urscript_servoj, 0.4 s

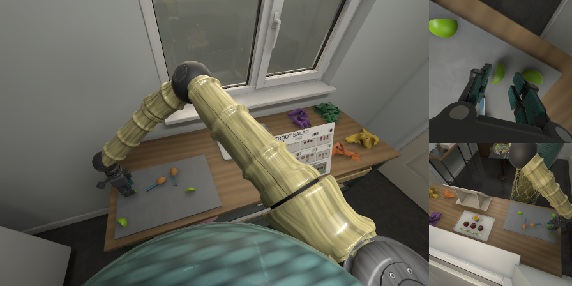R joints 100 -13 51 86 -73 -50 -14, 606 300 58, -1 0 -100, 98 21 -1, 46. Torso joints 834. Base. Head -15 48. Camera 126 -20 821, 65 -17 -74, -26 -97 0
servoj([1.7522, -0.2333, 0.8817, 1.4938, -1.2656, -0.8756, -0.2378])
rq_move(151)
set_torso([0.834])
set_base([0.000, 0.000, 0.0000])
set_head([-0.2614, 0.8378])

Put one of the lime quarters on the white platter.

servoj([1.7415, -0.2393, 0.8688, 1.4873, -1.2694, -0.8637, -0.2279])
